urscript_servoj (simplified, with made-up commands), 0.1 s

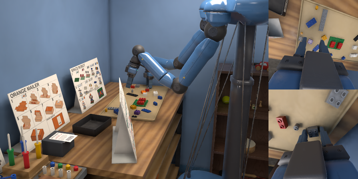R joints 39 32 61 0 -93 -67, 501 -560 28, 0 0 -100, 47 -88 0, 43. L joints -18 24 107 0 -114 18, 563 58 207, 27 -9 -96, -1 -100 9, 44. Torso joints 715. Base. Camera 251 1839 706, 15 -95 -28, -99 -16 0
right: servoj([0.6855, 0.5630, 1.0587, -0.0026, -1.6225, -1.1725])
right: rq_move(138)
left: servoj([-0.3151, 0.4114, 1.8718, 0.0013, -1.9913, 0.3181])
left: rq_move(136)
set_torso([0.715])
set_base([0.000, 0.000, 0.0000])

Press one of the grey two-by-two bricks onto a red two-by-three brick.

right: servoj([0.6855, 0.5647, 1.0543, -0.0026, -1.6201, -1.1724])
right: rq_move(246)
